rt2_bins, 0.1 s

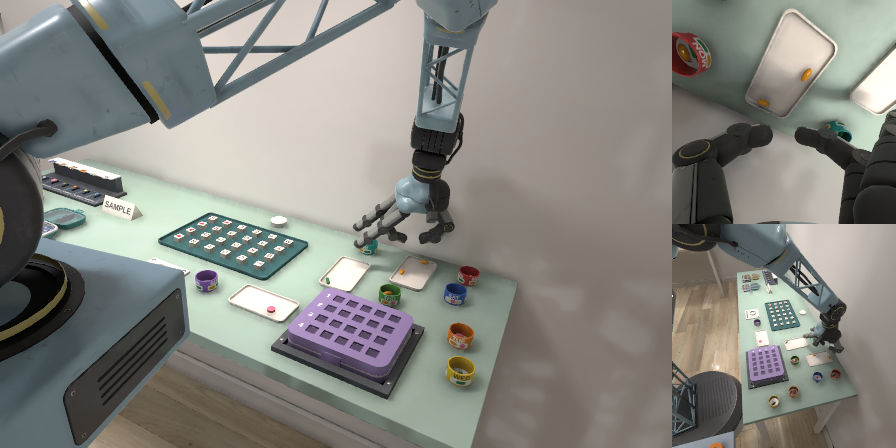R 808 -276 59, 20 6 -98, -31 95 -1, 25, tips 0 -26 158, 30 124 157, 0 23 160, -30 124 158. Camera -148 -350 552, 87 23 -44, 29 -96 6

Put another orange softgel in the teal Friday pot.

0 127 122 124 129 127 135 211 128 128 128 128 128 128 128 128 128 128 128 128
